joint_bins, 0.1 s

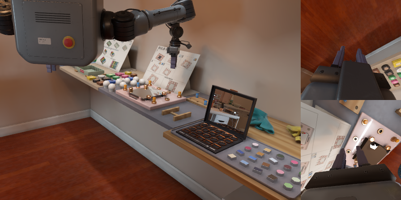R joints 113 54 -125 74 -78 17 29, 536 -485 198, 0 0 -100, -98 18 0, 34. L joints 111 43 -126 105 -65 9 -128, 480 270 141, 0 0 -100, 99 -12 0, 38. Torso joints 496. Base. Camera -1100 -422 543, 94 4 -33, 6 -100 5

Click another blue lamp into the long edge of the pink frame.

128 132 126 120 127 129 123 92 128 128 128 128 128 128 128 103 128 128 128 128
